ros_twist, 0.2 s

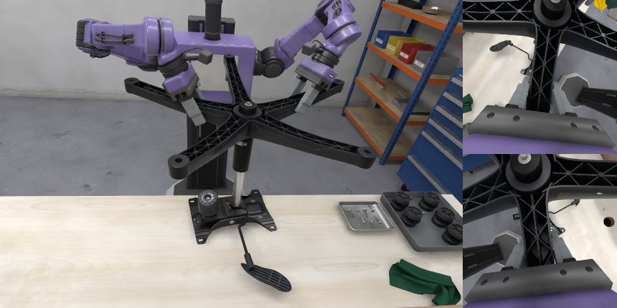R 560 -43 356, 10 47 -88, 98 -20 0, 44. L 527 212 377, 20 -44 -87, -92 -39 -1, 42. Camera 1212 -45 723, -79 11 -60, 8 99 8

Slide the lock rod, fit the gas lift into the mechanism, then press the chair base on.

right_twist: {linear: {x: 0.031, y: 0.006, z: -0.050}, angular: {x: -0.05, y: 0.09, z: 0.03}}
right_gripper: {position: 0.035}
left_twist: {linear: {x: -0.006, y: 0.002, z: 0.012}, angular: {x: 0.00, y: 0.00, z: 0.00}}
left_gripper: {position: 0.032}
